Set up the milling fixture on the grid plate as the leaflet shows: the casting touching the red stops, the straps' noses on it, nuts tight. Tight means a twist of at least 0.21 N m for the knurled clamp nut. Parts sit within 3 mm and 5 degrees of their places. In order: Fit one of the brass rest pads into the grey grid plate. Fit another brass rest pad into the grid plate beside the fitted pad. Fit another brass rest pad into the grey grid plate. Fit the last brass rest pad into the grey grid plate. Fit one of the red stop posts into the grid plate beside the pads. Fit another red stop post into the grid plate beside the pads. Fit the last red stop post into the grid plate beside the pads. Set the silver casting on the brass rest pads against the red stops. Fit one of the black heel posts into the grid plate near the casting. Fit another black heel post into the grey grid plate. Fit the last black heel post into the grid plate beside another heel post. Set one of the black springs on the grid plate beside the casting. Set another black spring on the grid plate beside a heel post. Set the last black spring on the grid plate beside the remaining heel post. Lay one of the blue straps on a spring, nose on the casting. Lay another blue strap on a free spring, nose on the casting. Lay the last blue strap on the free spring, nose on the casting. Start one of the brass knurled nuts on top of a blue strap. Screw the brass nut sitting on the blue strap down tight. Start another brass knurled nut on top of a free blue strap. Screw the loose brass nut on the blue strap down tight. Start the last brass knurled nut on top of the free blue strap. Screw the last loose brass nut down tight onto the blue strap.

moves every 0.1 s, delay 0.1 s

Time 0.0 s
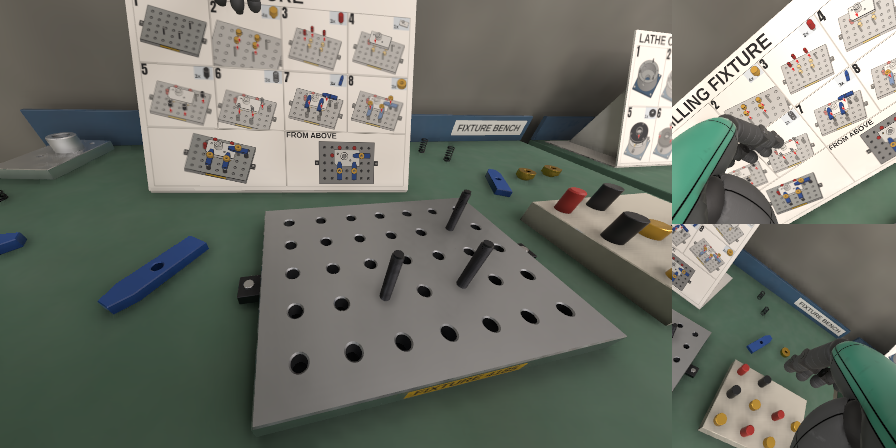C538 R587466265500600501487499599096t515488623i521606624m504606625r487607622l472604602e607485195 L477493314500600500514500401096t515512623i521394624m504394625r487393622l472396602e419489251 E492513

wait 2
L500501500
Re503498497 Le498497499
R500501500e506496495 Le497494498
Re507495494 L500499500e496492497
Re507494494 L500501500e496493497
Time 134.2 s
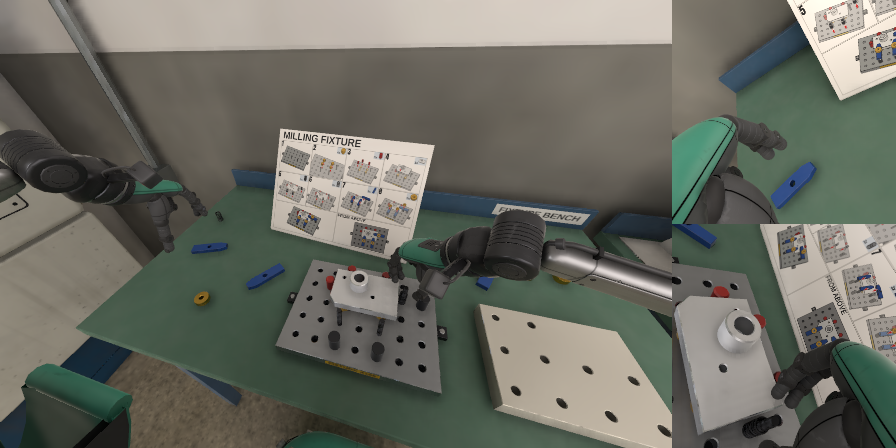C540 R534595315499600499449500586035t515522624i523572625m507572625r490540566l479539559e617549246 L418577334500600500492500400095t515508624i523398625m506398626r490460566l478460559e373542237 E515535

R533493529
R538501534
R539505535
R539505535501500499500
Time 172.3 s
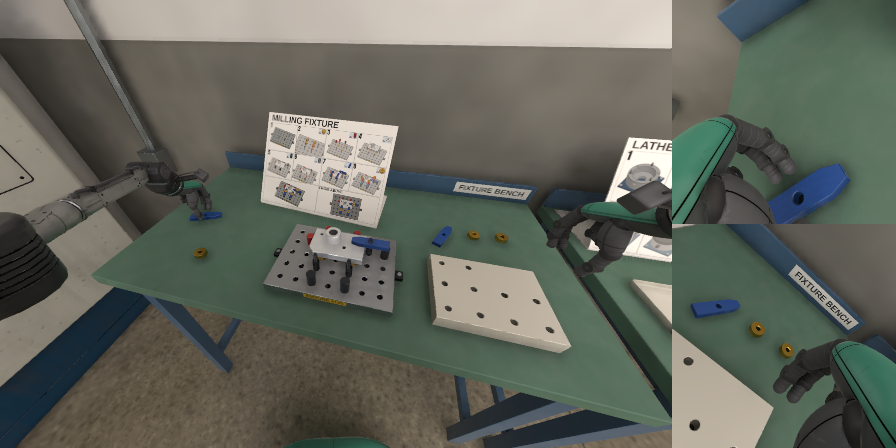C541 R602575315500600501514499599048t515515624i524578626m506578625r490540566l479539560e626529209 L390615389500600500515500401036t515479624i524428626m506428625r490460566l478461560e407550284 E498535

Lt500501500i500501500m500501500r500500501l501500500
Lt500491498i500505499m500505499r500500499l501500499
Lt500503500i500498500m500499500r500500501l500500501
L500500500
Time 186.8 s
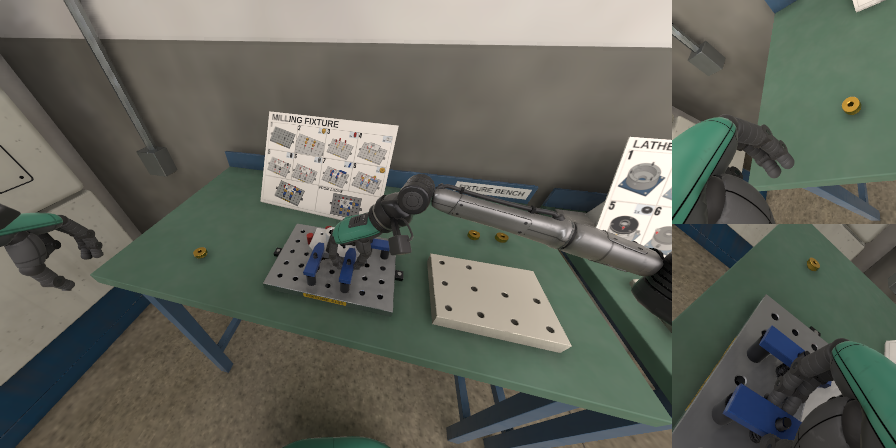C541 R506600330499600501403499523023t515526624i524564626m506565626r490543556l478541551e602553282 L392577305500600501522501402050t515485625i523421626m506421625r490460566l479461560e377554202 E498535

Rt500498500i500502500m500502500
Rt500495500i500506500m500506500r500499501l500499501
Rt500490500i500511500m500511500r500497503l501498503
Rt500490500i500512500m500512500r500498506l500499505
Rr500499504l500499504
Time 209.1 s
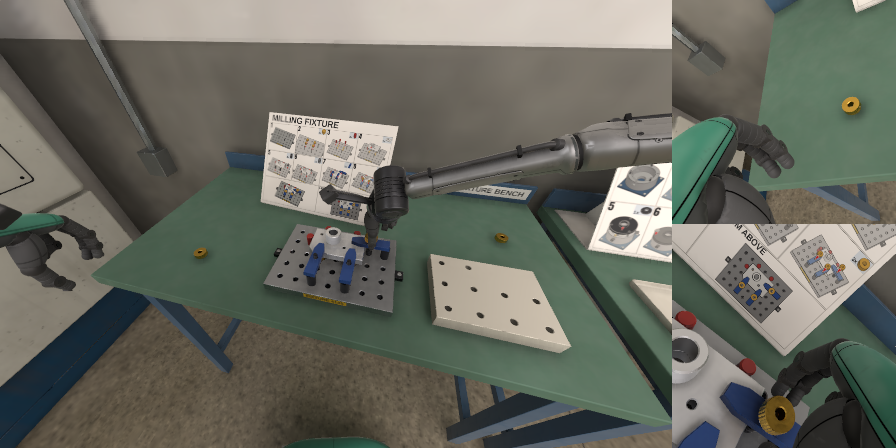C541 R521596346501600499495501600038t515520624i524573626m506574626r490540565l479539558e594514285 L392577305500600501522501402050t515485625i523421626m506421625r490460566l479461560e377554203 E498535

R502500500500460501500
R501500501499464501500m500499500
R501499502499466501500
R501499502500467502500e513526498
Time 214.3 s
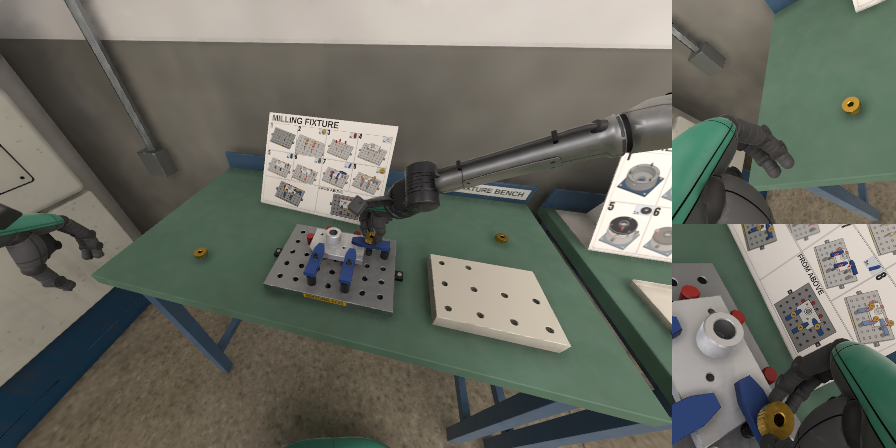C541 R520596348500600500483500599024t516527624i524565625m506566625r490543556l478542551e589507285 L392577305500600501522501402050t515485625i523421626m506421625r490460566l479461560e377554203 E498535

R501501501500555499500
R502501502500555499500
R501501501500555499500e456505519
R501501501500556499500
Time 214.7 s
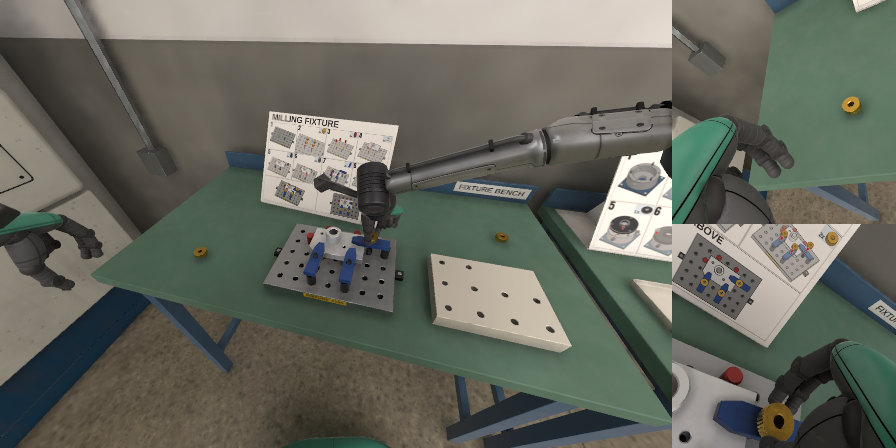C541 R521596348499600500560500580024t515526624i524564625m506564625r490543556l478542551e576513293 L392577305500600501522501402050t515485625i523421626m506421625r490460566l479461560e377554203 E498535

R501501501499556499500
R501501501499556499500e461519512
R501500501499555499500
R500500500500553500500t504529490i499489496m500489495e468519507
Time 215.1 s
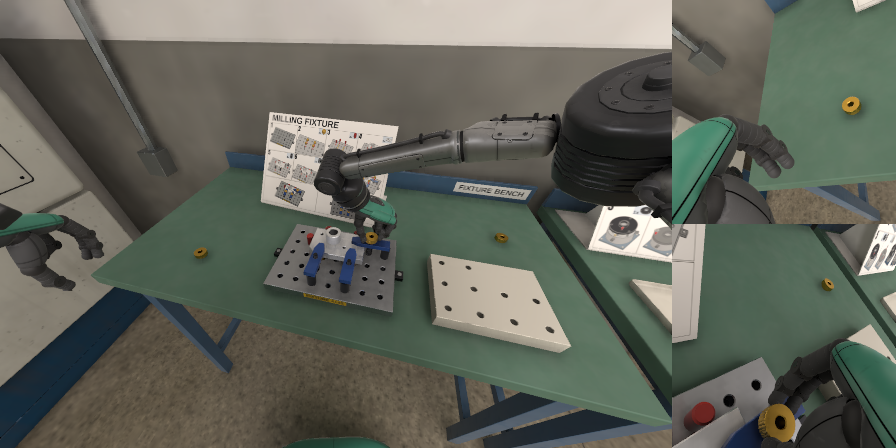C541 R521597348500600500599500510024t512525624i523563625m506565625r490543556l478542551e560521299 L392577305500600501522501402050t515485625i523421626m506421625r490460566l479461560e377555203 E498535

R500500500500544500500
R500500500499532500500
R500500500499518500500
R500500500t508528490m499486494
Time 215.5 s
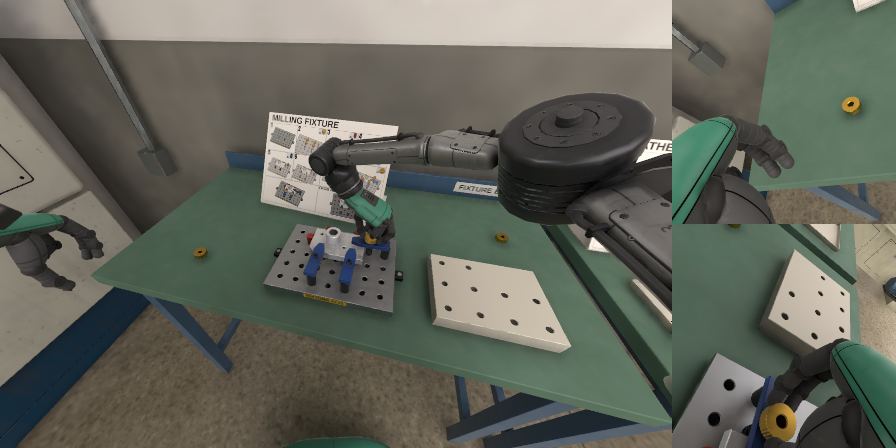C541 R521597348501600500592500462023t511526624i525563625m507566625r490543556l478542551e553526300 L392577305500600501522501402050t515485625i523421626m506421625r490460566l479461560e377554203 E498535

hold
hold
R500500501499499501500t506520494i498492497m499490496
R500500501499497501500t501506499i499497499m500497499
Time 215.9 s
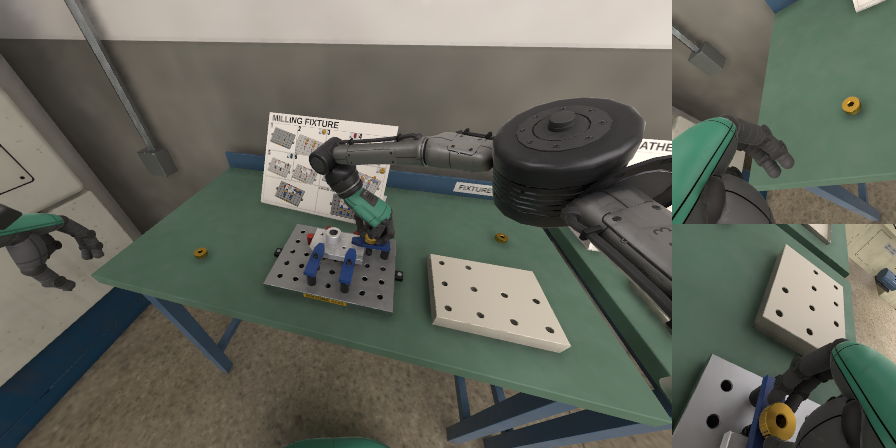C541 R521597348501600500592500462024t512527624i525564625m506566625r490543556l478542551e553527300 L392577305500600501522501402050t515485625i523421626m506421625r490460566l479461560e377554203 E498535

R500500500499491501500t499499500i500501500m500501500e502492499
R500500500499484501500t499498500m501501500
R500500500499471501500t499498500i500501500m501502500
R500500499499460501500t500498500i500502500m500502500
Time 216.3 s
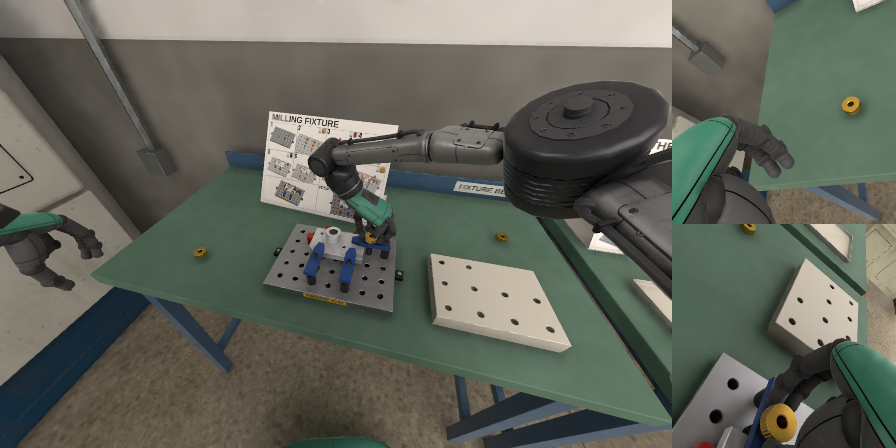C541 R521596348500600500599500487028t511524624i525565625m507568626r490543556l478542551e556522299 L392577305500600501522501402050t515485625i523421626m506421625r490460566l479461560e377554202 E498535

R500500498499451500500t501495500i500507500m500506500r500499502l500499501e526477492
R500500497500446500500t502495500i500507500m500505500r500498504l500498504
R500499497500444501500t503498500m500503500r500496505l501497504
R501500498499443501500i499502500r500498506l501499505e542484485
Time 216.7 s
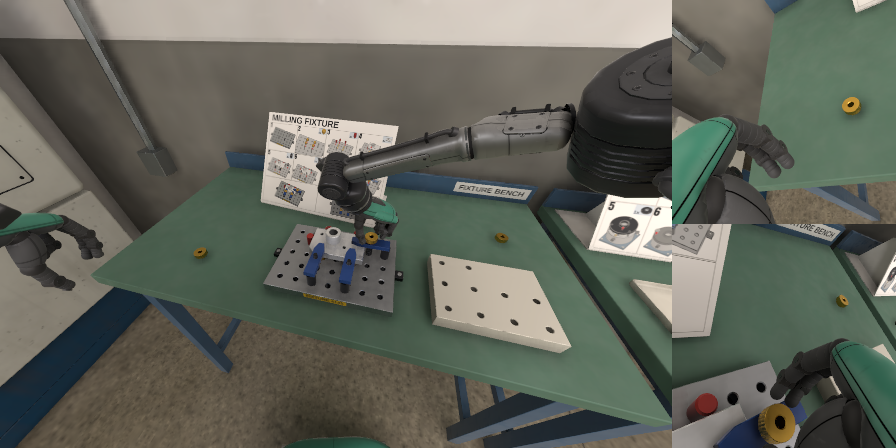C541 R521597348500600500585500552038t513519624i525572625m507573626r490542558l478540553e565515297 L392577305500600501522501402050t515485625i523421626m506421625r490460566l479461560e377554203 E498535

R501500499499443501500r500500504
R500500498499444501500r500501503l500500503e550505482
R500500498500444501500r500500502l501499502
R501500499500445501500r500500502l500500502
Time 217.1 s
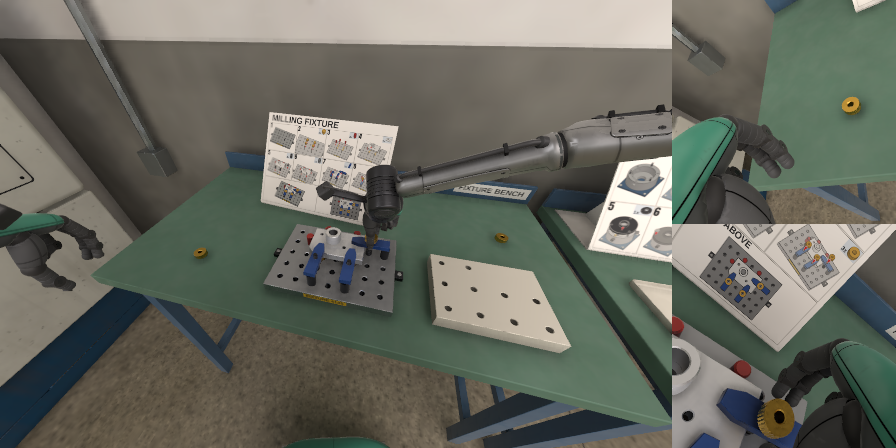C541 R521597347501600499505501600038t514520624i524573625m507573626r490541564l479539558e590514288 L392577305500600501522501402050t515485625i523421626m506421625r490460566l479461560e377554203 E498535

R502500500500452501500r500500502
R502500500500460501500l500500501e518504488
R501500501499464501500
R501499502499467502500
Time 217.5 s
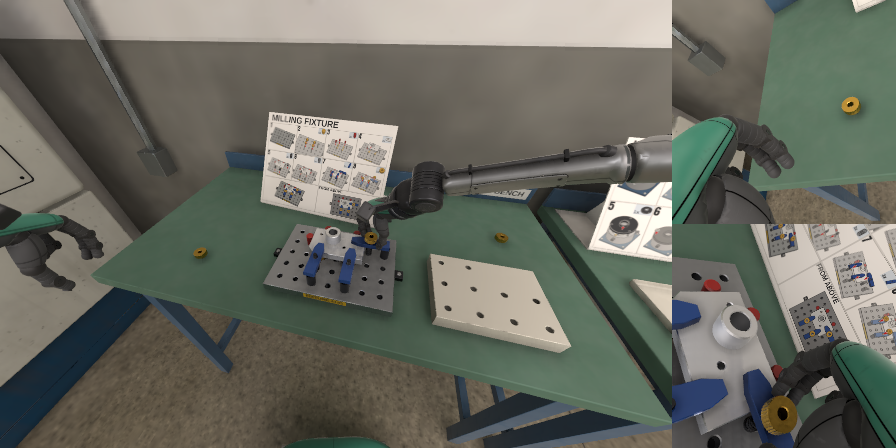C541 R521597346502600500449501586039t514520624i524573625m507573626r490541566l478539559e598515283 L392577305500600501522501402050t515485625i523421626m506421625r490460566l479461560e377554203 E498535

R500499502500468502500e515528498
R500499501500468501500e513541500
R502500501499465501500e506544503
R501500501499460501500e497545507
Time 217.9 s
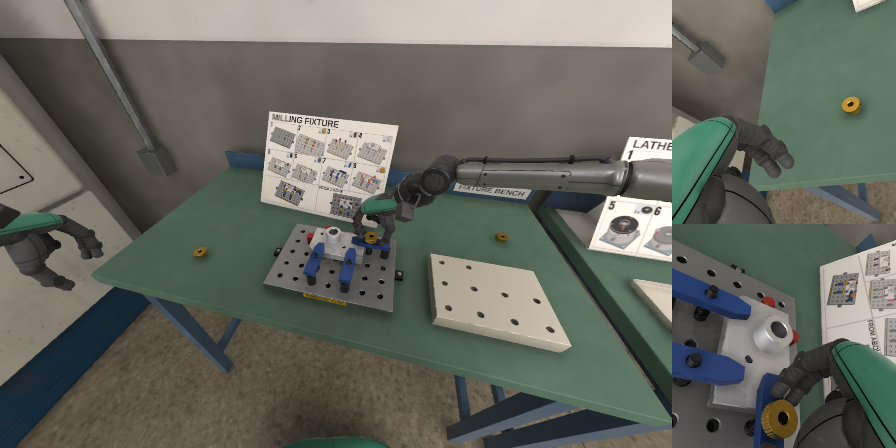C541 R521596347501600500414501552038t514520624i524573625m507573626r490541566l479539559e603525282 L392577305500600501522501402050t515485625i523421626m506421625r490460566l479461560e377554203 E498535

R501500501500456501500
R501501501500451500500
R500499502500446500500
R499500501499443500500
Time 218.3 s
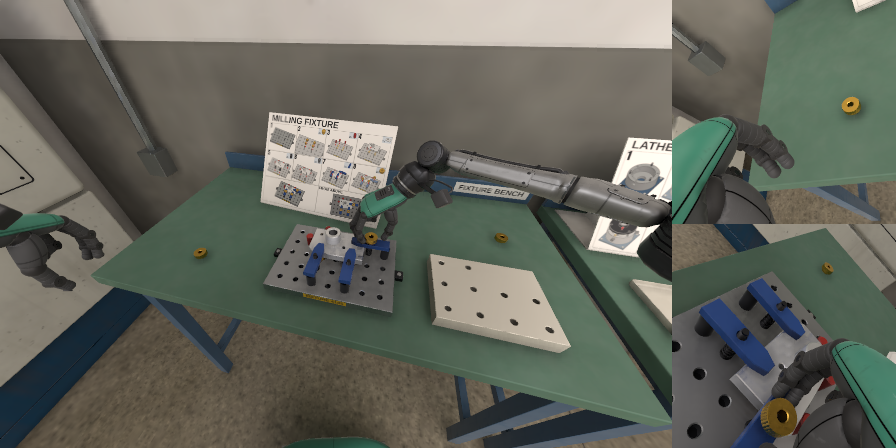C541 R522597347501600501401501485038t514520624i524573625m507573626r490541566l479539559e597540287 L392577305500600501522501402050t515485625i523421626m506421625r490460566l479461560e377554203 E498535

R499499501499442500500e442501527
R499499501500442500500e437493524
R499498501500443499500
R499498501501445498500
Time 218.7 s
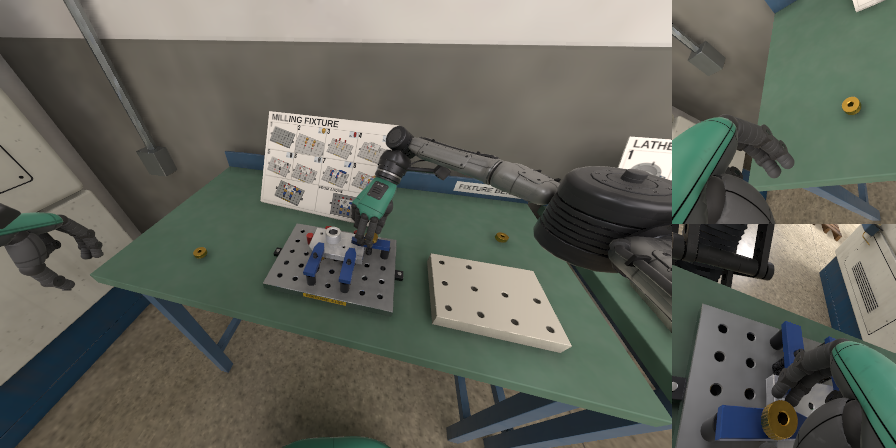C541 R521596347498600500456499410038t514520624i524573625m507573626r490541566l479539559e568541299 L392577305500600501522501402050t515485625i523421626m506421625r490460566l479461560e377554202 E498535

R499498500501448498500e447492505
R500498500500454498500e459485501
R501497501501462498500e473484501
R501499501501474498500
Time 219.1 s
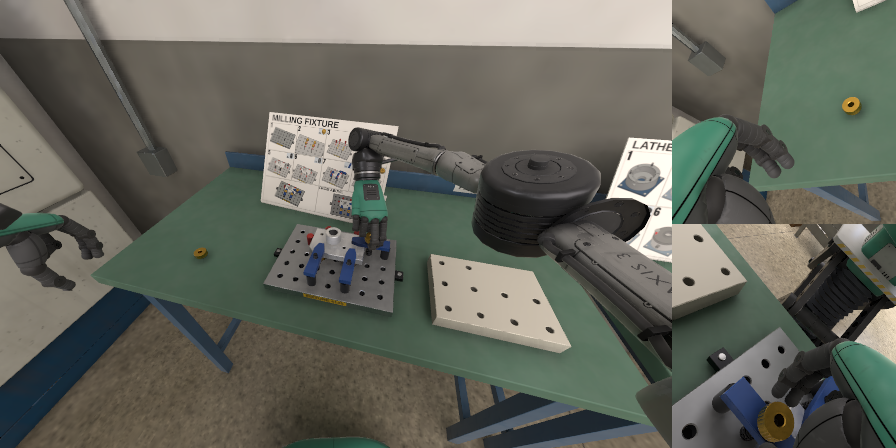C541 R521597347498600500516500401038t514520624i524573625m507573626r490541566l479539559e553538300 L392577305500600501522501402050t515485625i523421626m506421625r490460566l479461560e377554203 E498535

R501498501500488499500
R501499501500497499500
hold
R500500500
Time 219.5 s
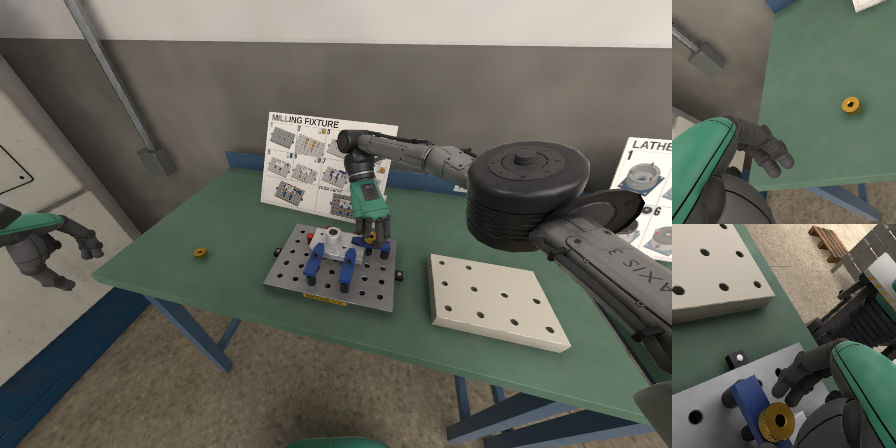C541 R521596348499600500533500406038t514520624i524573625m507573626r490541566l479539559e549536300 L392577305500600501522501402050t515485625i523421626m506421625r490460566l479461560e377554203 E498535

Rt501504501i500496501m500494500
R500500499500502500500
R500500499500503500500t500504500i500495500m500494500
R500500500500504500500t500505500i500493500m500494500
R500500500500510500500t500506500i500493500m500499500
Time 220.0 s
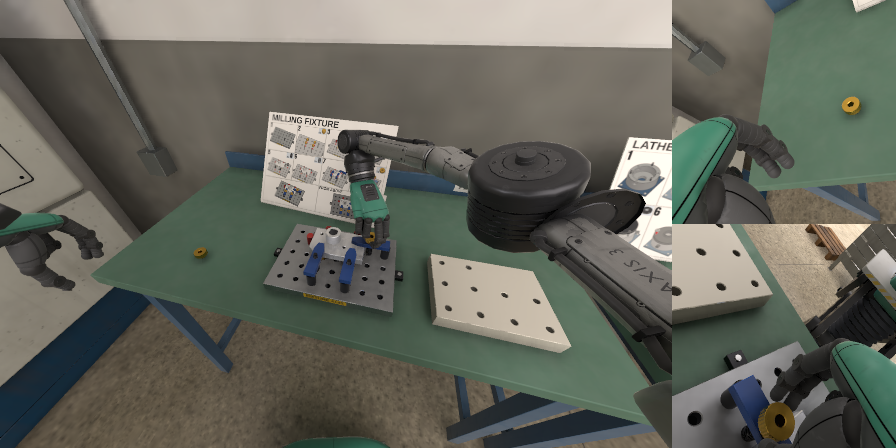C541 R521596347500600500531500405030t515523625i524569626m507568626r490541566l479539559e550536300 L392577305500600501522501402050t515485625i523421626m506421625r490460566l479461560e377554203 E498535

R500500500501520500500i500497500e508499501
R500500500501532500500t501510497i499495498m499493497r500500499l500500499
R500500500500544500500t503518495i498491497m499488496r500500497l501500497
R500501500500552500500t503521493i498488496m499487495e546498497
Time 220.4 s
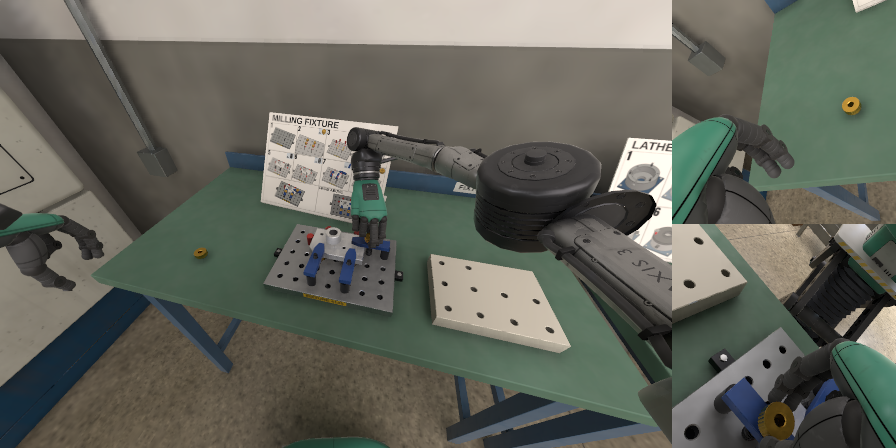C541 R521597348500600501493501400025t514526625i524566626m506567626r490541565l478539559e557537300 L392577305500600501522501402050t515485625i523421626m506421625r490460566l479461560e377554203 E498535

R500500500500554500500r500500497
R500500500500555501500t502522492i498487496m500488495r500500497l501501497e560492487
R500500500501555501500t503525491i498486495m500487494
R500500500501555500500t503527490m500486494r500500497e556490477
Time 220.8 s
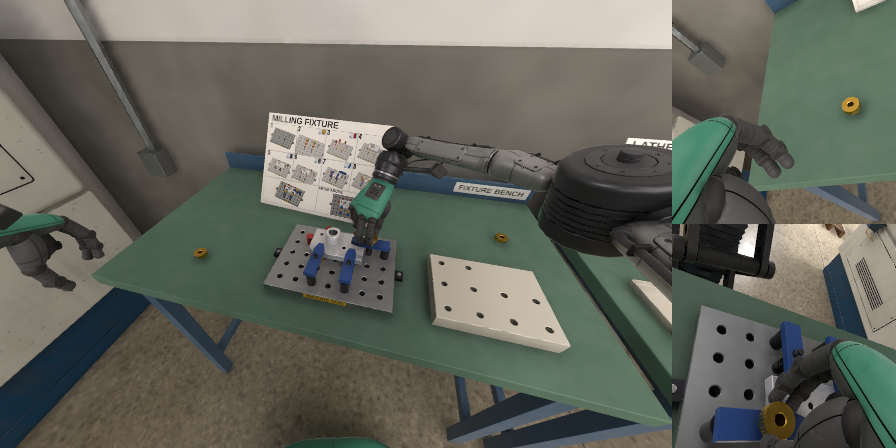C541 R521597348501600500430501429024t515527624i524565625m506566625r490540562l479539556e575535298 L392577305500600501522501402050t515485625i523421626m506421625r490460566l479461560e377554203 E498535

R501500500501555500500m499486495r500500497l500500498e548486475
R501500500501553501500m499487495l500500498
R501500500501549501500e526475479
R501501501501544500500r500501498l500501499
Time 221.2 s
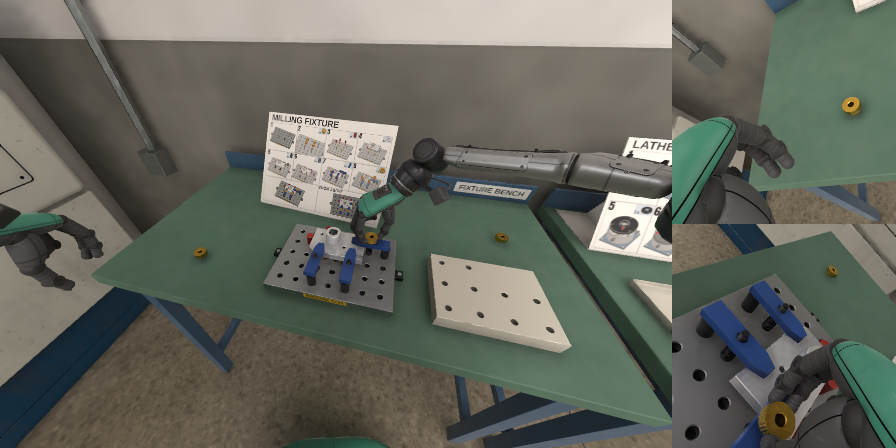C541 R521596348501600500401501511023t515527624i524565625m506566625r490540558l479540553e598526286 L392577305500600501522501402050t515485625i523421626m506421625r490460566l479461560e377554203 E498535

R501501501500537500500
R501500500500531500500
R501501500500529499500r499501499l500501499e480456497
R501500501500528499500
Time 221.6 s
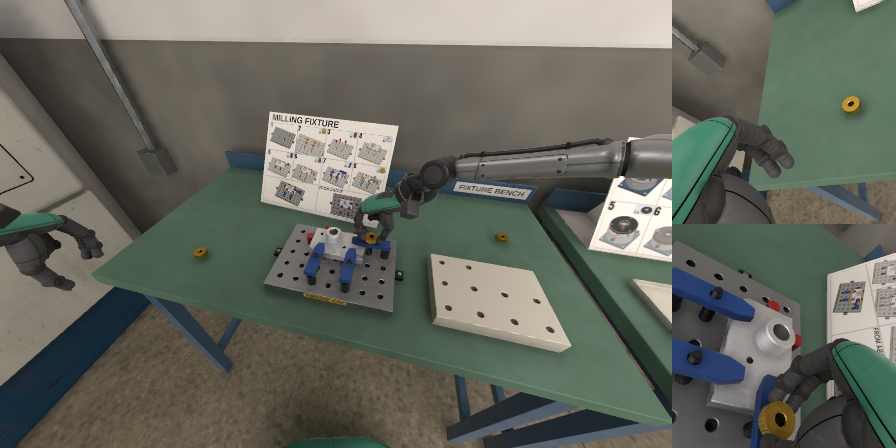C541 R521596348500600500420500560023t515527624i524565625m506566625r490541557l479541552e595510283 L392577305500600501522501402050t515485625i523421626m506421625r490460566l479461560e377554203 E498535

R502500500500527500500e472463498
R502501500500526500500t501518495i498490497m500491497r500501499e487485499
R502501500500525499500t501520493i498488496m500489496e498502502
R502501500500525499500t502523492i497486496m500488495r500501499e504510504
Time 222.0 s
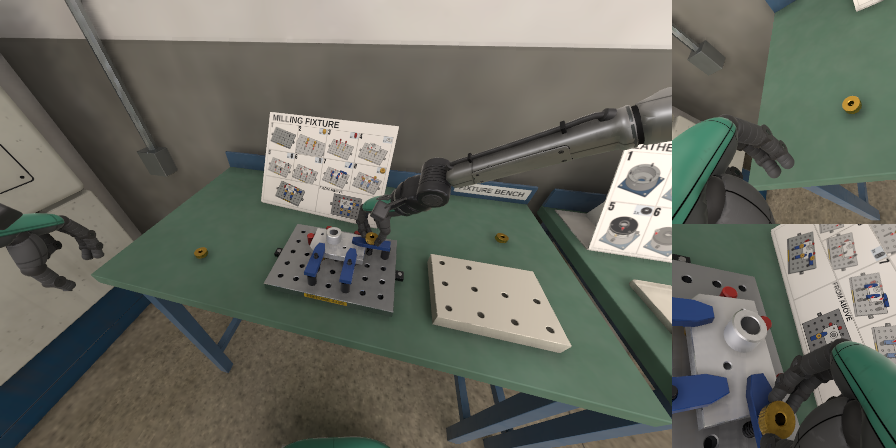C541 R521596347500600500445500584024t515527624i524566625m506566625r490542556l478541551e589501282 L392577305500600501522501402050t515485625i523421626m506421625r490460566l479461560e377554203 E498535

R501501500500533499500t502526491i497485495m500486495e506522509
R501501501500545499500e501532516
R502500501500553500500e489533521
R502500501500556500500
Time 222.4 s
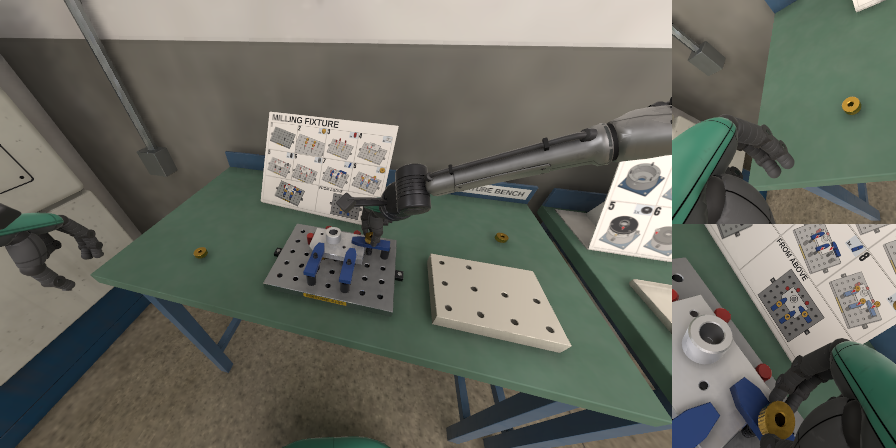C541 R520596348499600500502500600024t515527624i524565625m507566625r490543556l478542551e588512288 L392577305500600501522501402050t515485625i523421626m506421625r490460566l479461560e377554203 E498535

R502500501500556499500
R501500500500556499500e455508519
R501500500500556499500
R501500500499555499500
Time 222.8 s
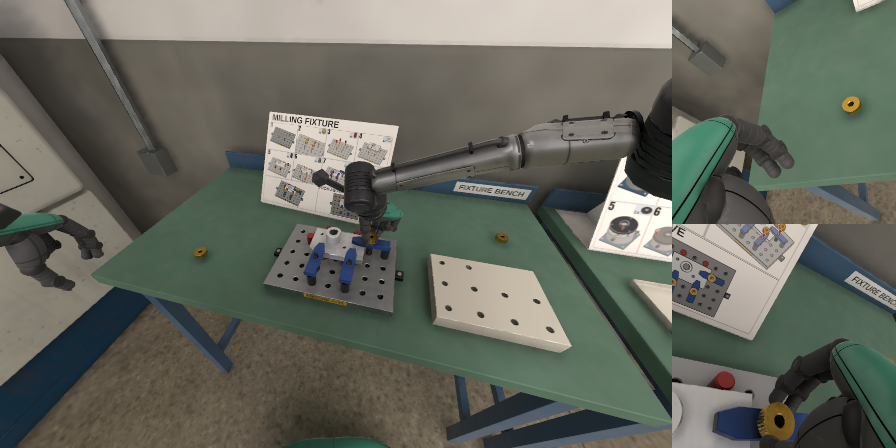C541 R521596348499600501576500566024t515526624i523564625m507565625r490543556l478542551e571517296 L392577305500600501522501402050t515485625i523421626m506421625r490460566l479461560e377554203 E498535

R501500500499555500500e462518511
R501500500500555500500e464514507
R500499499500549500500t504528490i498488496m499488495
R500499499499539500500
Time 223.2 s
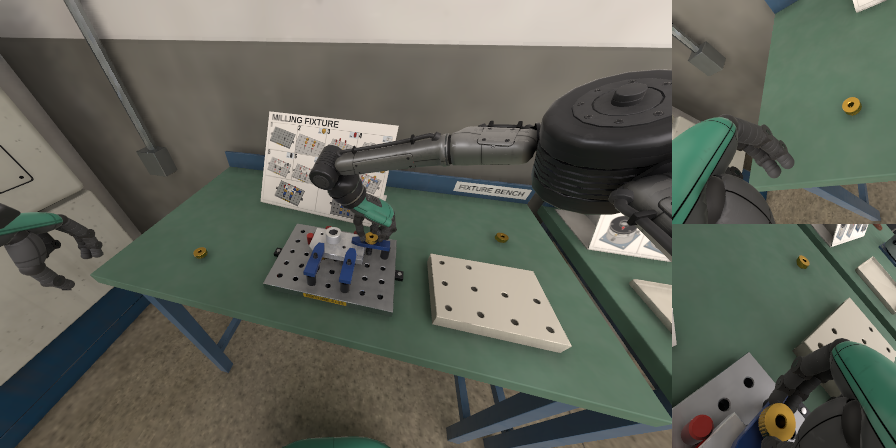C541 R521596348500600501600500491024t513526624i523564625m507565625r490543556l478542551e556524299 L392577305500600501522501402050t515485625i523421626m506421625r490460566l479461560e377554203 E498535

R500499500499525500500
hold
R500499499t505523493i499489497m500489496
Rt505520494i499490497m500490496
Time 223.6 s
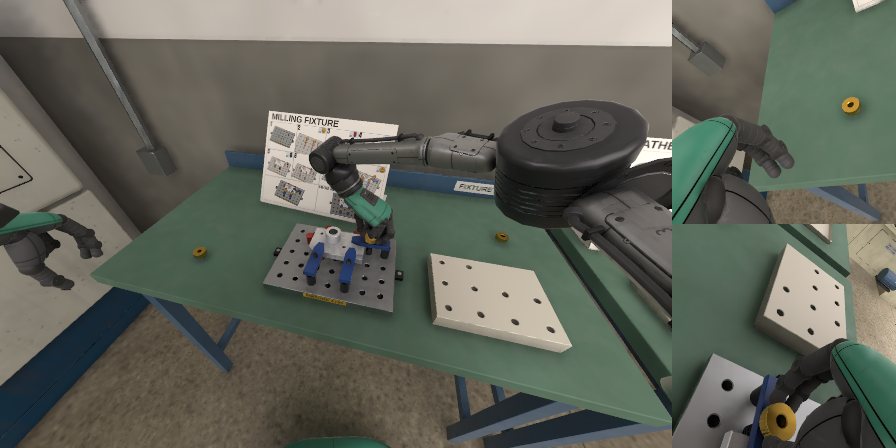C541 R521596348500600501592500461024t513527624i523564625m506566625r490543556l478542551e553527299 L392577304500600501522501402050t515485625i523421626m506421625r490460566l479461560e377554202 E498535

Rt504518495i499491498m500491497
Rt501509498i499496499m500496499
R500499500500499500500t499500500i499500500m499500500
R500499500500494500500t499499500i499501500m500501500
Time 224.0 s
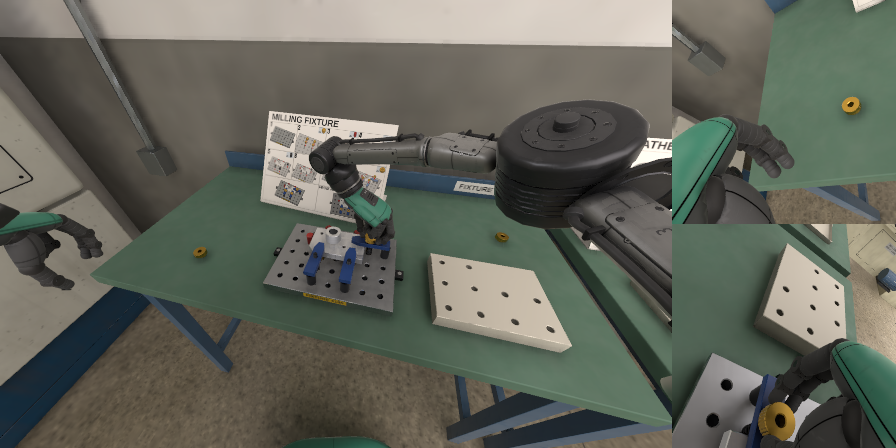C541 R521596347500600500592500462025t514526624i524565625m506566626r490543556l478542551e553527300 L392577305500600501522501402050t515485625i523421626m506421625r490460566l479461560e377554203 E498535

R500500499500487500500t499499500i500501500m500502500
R500500499500476501500t500498500i500502500m500502500e510486498
R500500499500464501500t500497500i500503500m500503500
R501499499500454500500t500495499i500507499m500505499r500499502l501498502
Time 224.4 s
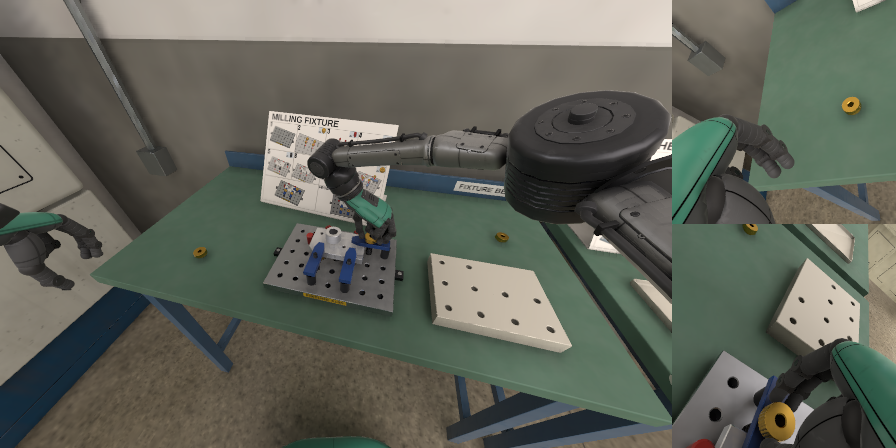C541 R521596347499600501599501489030t514523624i523568626m506569626r490543556l478542551e558522299 L392577305500600501522501402050t515485625i523421626m506421625r490460566l479461560e377554202 E498535

R501500498499448500500t501497500i500505500r500498506l500498505
R501500498499445500500r500499505l500499504e536481489
R500500499500444501500r500499503l500499503
R500500499500443501500r500500502l500500502e542486483
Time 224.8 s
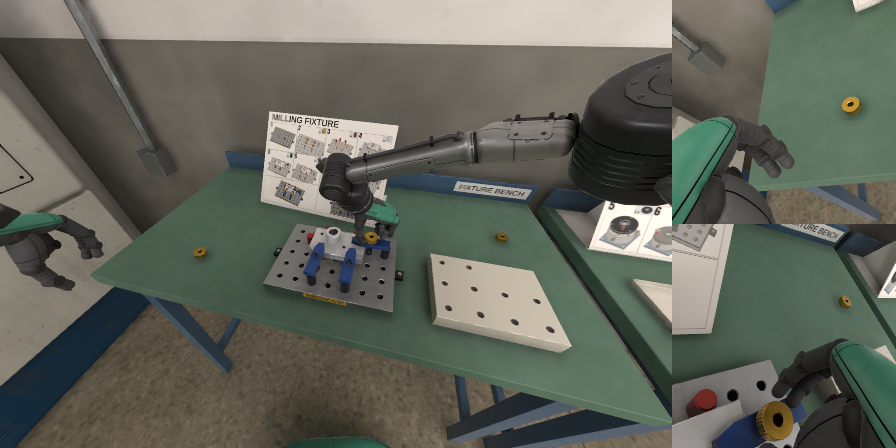C541 R521597347500600500584500554038t514520624i523573626m506573625r490541560l478540555e569516296 L392577305500600501522501402050t515485625i523421626m506421625r490460566l479461560e377554203 E498535

R501500498500443501500r500500502
R501500498499444501500r500500502l501500502
R501500499499444501500r500500502l501500502e548514478
R501500500500449501500r500500502
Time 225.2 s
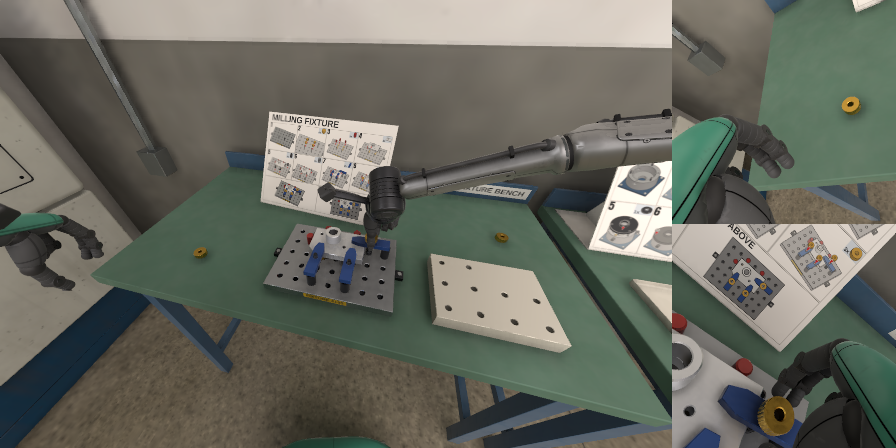C541 R521597347500600499514501599039t515520624i523573626m506573625r490541563l478539557e588513288 L392577305500600501522501402050t515485625i523421626m506421625r490460566l479461560e377554203 E498535

R502500501500457502500r500500502l500500502
R502501500499462501500
R501500501500464501500r500499501e510504493
R500499502500466502500r500499501e509515497
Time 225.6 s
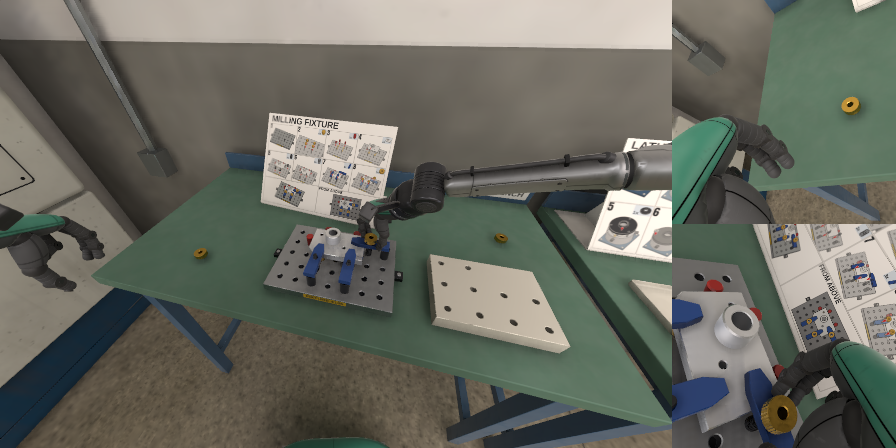C541 R521597346501600499448501585039t515520624i523574626m506574625r490541565l478539559e600518282 L392577305500600501522501402050t515485625i523421626m506421625r490460566l479461560e377554203 E498535

R500499502500468502500e509530500
R501500501500467501500e507540502
R501500501499462500500e499546506
R501500501499457500500e489543511
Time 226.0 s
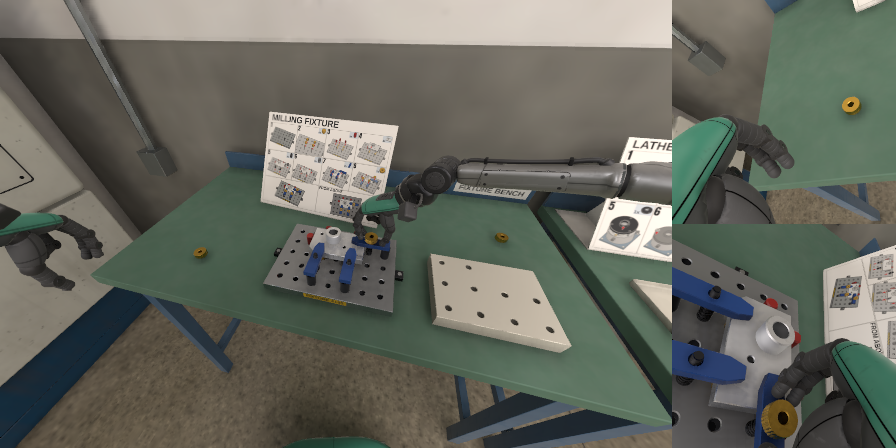C541 R521597347501600500410501543039t515520624i523573626m506574625r490540566l478539560e603534283 L392577305500600501522501402050t515485625i523421626m506421625r490460566l479461560e377554203 E498535

R501501501500452501500
R500501501500447501500
R499499501500444500500
R499499501500442500500e444500528
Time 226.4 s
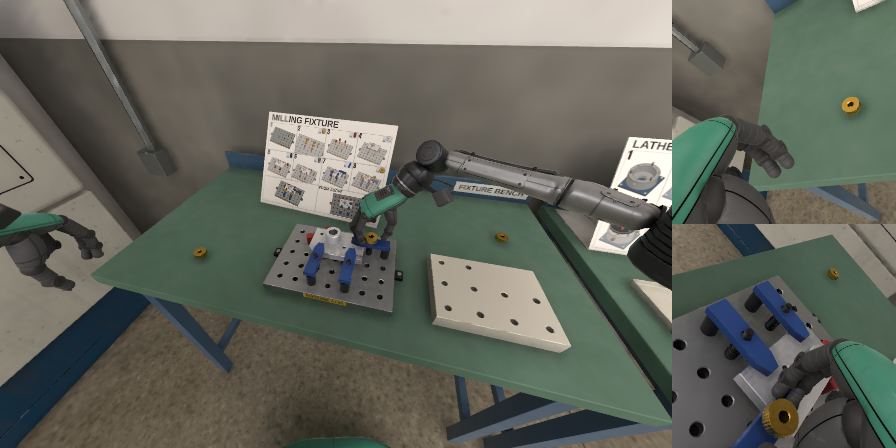C541 R522597347500600500402500481039t515520624i523573626m506574625r490540566l478539560e594542289 L392577305500600501522501402050t515485625i523421626m506421625r490460566l479461560e377554203 E498535

R499499501500442500500e438492525
R499498501500443499500
R499498501501445498500
R500499501501447498500e445493507
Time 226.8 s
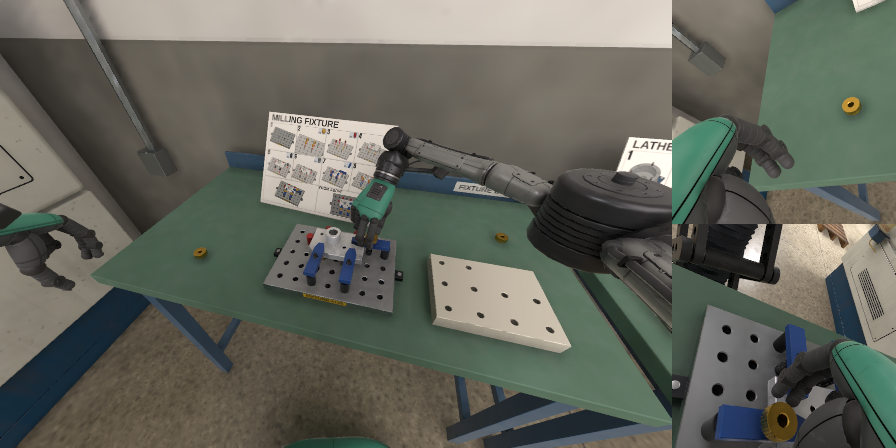C541 R521597347499600500459499409039t515520624i523573626m506574625r490540566l478539560e563542300 L392577305500600501522501402050t515485625i523421626m506421625r490460566l479461560e377554202 E498535

R500499501501451498500e455486503
R500498501501459498500e469483501
R501497501501470498500
R502498501501484498500
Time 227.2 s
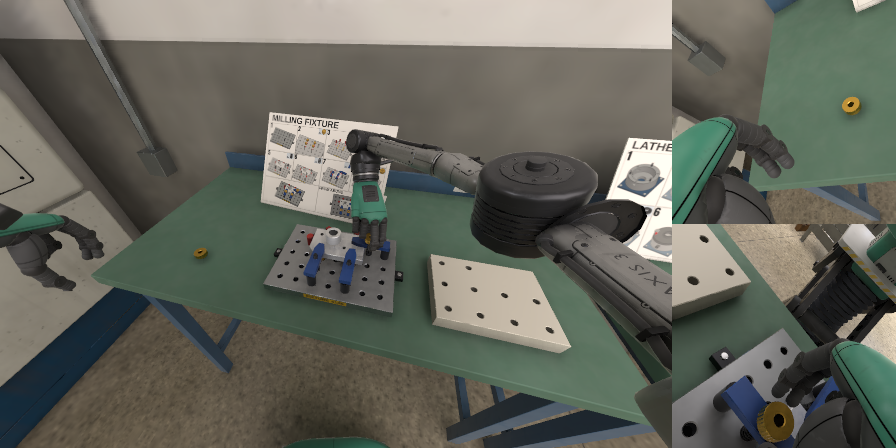C541 R521597347499600500519500402039t515520624i523573626m506574625r490540566l478539560e551538300 L392577305500600501522501402050t515485625i523421626m506421625r490460566l479461560e377554203 E498535

R501499501
hold
hold
R500500500500501500500t500504500i500495500m500497500
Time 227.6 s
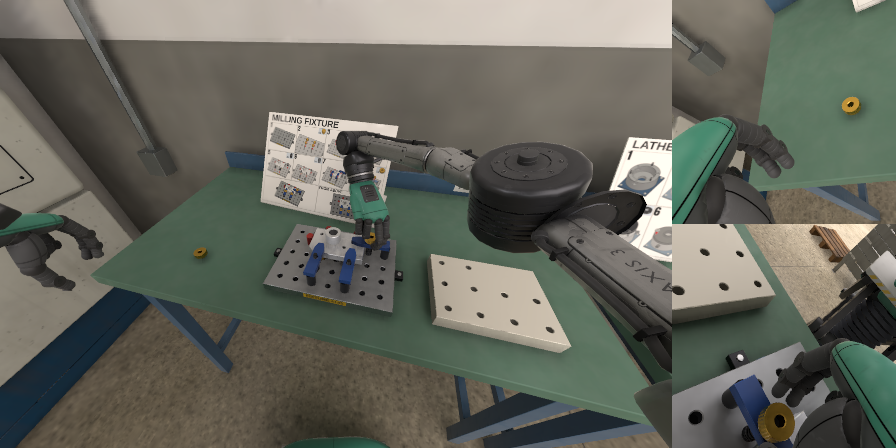C541 R521597347500600500533500406039t515520624i523573626m506574625r490540566l478539560e550536300 L392577305500600501522501402050t515485625i523421626m506421625r490460566l479461560e377554203 E498535

R500499500500502500500t500505500i500494500m500496500
R500499500500504500500i500494500m500496500
R500500500500507500500t500504500i500494499m500496500
R500500500500515500500t500504500i500494499m500496500e502500501
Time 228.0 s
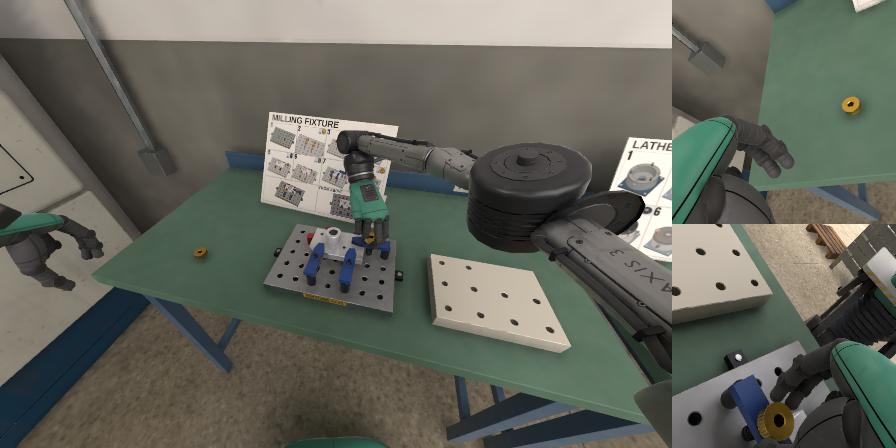C541 R521597347500600500530500405030t515524624i523568626m506570625r490540566l478539560e550537300 L392577305500600501522501402050t515485625i523421626m506421625r490460566l479461560e377554203 E498535

R500500500500525500500t500499500i500499500m500496500
R500500500500538500500t501500500m501500500
R501501500500549500500t502517496i499491498m500493498r500500499l501500499e540499499
R501500501500554500500t504533488i498483494m500486494r500500497l501500497
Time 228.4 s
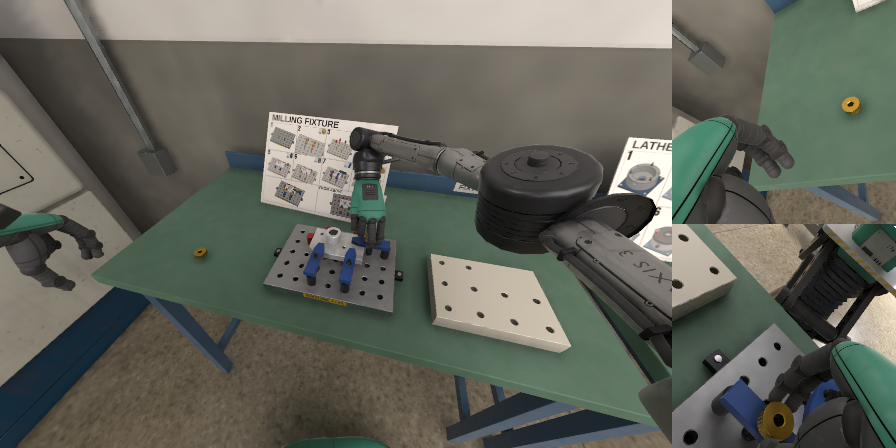C541 R521597347501600500493500400028t514524625i524567626m506567625r490540566l478539560e555537300 L392577305500600501522501402050t515485625i523421626m506421625r490460566l479461560e377554203 E498535

R501499500501555500500t506543480i497477491m499480490
R501500500501555501500m499480490r500500497e562492484
R501499500501555501500i496477491m498479490r500500497l501500498
R500499500500555501500t507541480l501501498e553488475
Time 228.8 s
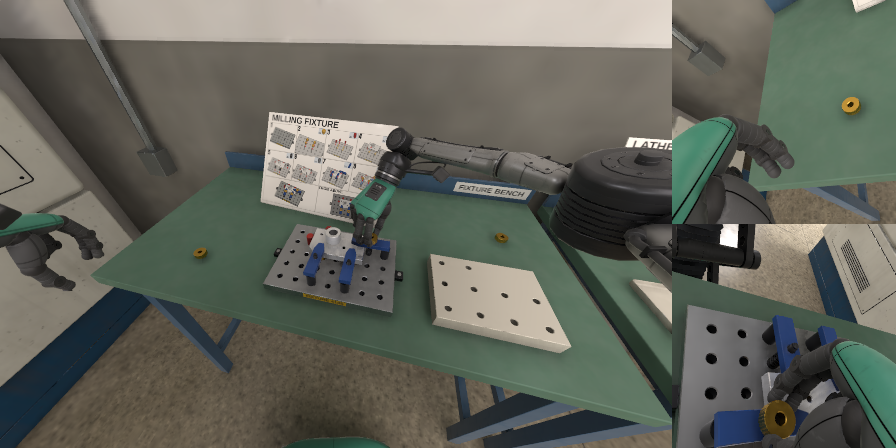C541 R521597348501600500423501437023t514528624i525565625m507566624r490540563l479539557e578535297 L392577305500600501522501402050t515485625i523421626m506421625r490460566l479461560e377554202 E498535

R500500500501555501500r500500497l500500498
R500500499501551500500i494477491m501481492r500500497l500500498e534479476
R500500499501548500500
R500500500501542500500r500501498l500501498
